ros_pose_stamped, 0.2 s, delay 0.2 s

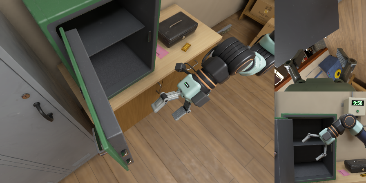R 512 -50 975, 78 -9 -61, -55 35 -76, 96. Camera 675 61 1444, -27 -41 -87, -80 59 -3
pose: {position: {x: 0.5122, y: -0.0502, z: 0.9747}, orientation: {x: -0.497, y: 0.749, z: -0.283, w: 0.336}}
gripper: {position: 0.0958}

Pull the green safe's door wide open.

finished: true
